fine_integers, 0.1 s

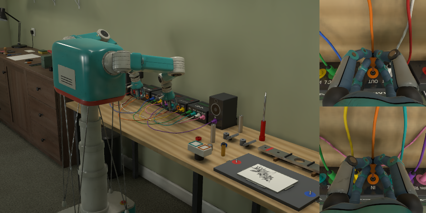R 514 -100 799, 21 0 -98, 68 72 15, 12, tips 0 -10 122, 11 0 121, 0 15 123, -14 0 123. L 509 224 799, 21 1 -98, -69 71 -14, 11, tips 0 11 122, 11 0 122, 0 -14 123, -15 0 123. Base. Camera -1074 -1942 1611, 60 74 -31, 78 -63 0
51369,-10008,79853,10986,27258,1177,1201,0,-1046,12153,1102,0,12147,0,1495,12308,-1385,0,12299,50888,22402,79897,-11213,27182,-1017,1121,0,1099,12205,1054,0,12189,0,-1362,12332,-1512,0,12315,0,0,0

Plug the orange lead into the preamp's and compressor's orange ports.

52608,-10008,79937,11030,27300,1125,27,0,212,11384,-766,0,10974,0,-802,10910,907,0,10901,52091,22404,80014,-11182,27360,-1057,0,0,170,11688,-274,0,11453,0,440,11331,197,0,11404,6,-1,3
